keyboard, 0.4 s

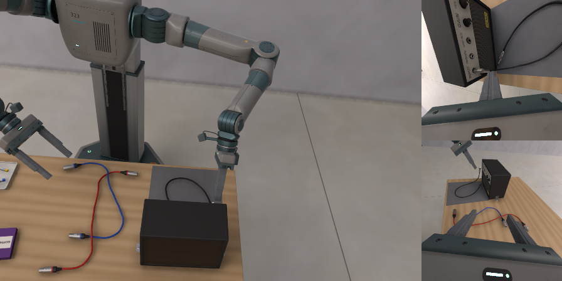R -366 939 762, 77 56 -30, -36 0 -93, 90. L 155 1013 738, -5 85 -53, -4 53 85, 0. Camera 1159, 9 71 70, 99 -13 0

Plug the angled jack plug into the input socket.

L> a10 r2 s2 k5 l2
